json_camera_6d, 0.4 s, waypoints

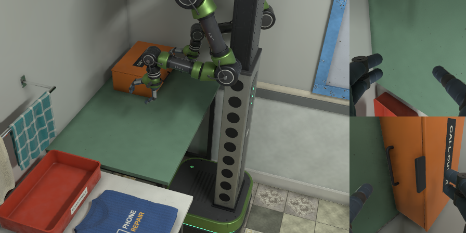R 5 -298 2463, -70 38 61, -63 -73 -26, 99, tips 0 -59 145, 12 57 146, -12 57 147. L -166 -100 2128, -53 54 65, 77 62 12, 70, tips 0 44 146, 12 -43 147, -12 -43 147. Base. Camera 1401, 1 -80 -60
{"right": {"position": [0.005, -0.298, 2.463], "rotation": [-0.345, 0.564, -0.750, -0.627, -0.734, -0.263], "gripper": 0.099, "thumb": [0.000, -0.059, 0.145], "index": [0.012, 0.057, 0.146], "middle": [-0.012, 0.057, 0.147]}, "left": {"position": [-0.166, -0.100, 2.128], "rotation": [0.341, -0.564, 0.752, 0.774, 0.623, 0.117], "gripper": 0.070, "thumb": [0.000, 0.044, 0.146], "index": [0.012, -0.043, 0.147], "middle": [-0.012, -0.043, 0.147]}, "base": [0.000, 0.000, 0.000]}

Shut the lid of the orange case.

{"right": {"position": [0.005, -0.329, 2.417], "rotation": [-0.345, 0.568, -0.748, -0.734, -0.660, -0.162], "gripper": 0.099, "thumb": [0.000, -0.059, 0.146], "index": [0.012, 0.057, 0.147], "middle": [-0.012, 0.057, 0.147]}, "left": {"position": [-0.166, -0.100, 2.128], "rotation": [0.341, -0.565, 0.752, 0.774, 0.622, 0.116], "gripper": 0.070, "thumb": [0.000, 0.044, 0.146], "index": [0.012, -0.043, 0.147], "middle": [-0.012, -0.043, 0.147]}, "base": [0.000, 0.000, 0.000]}
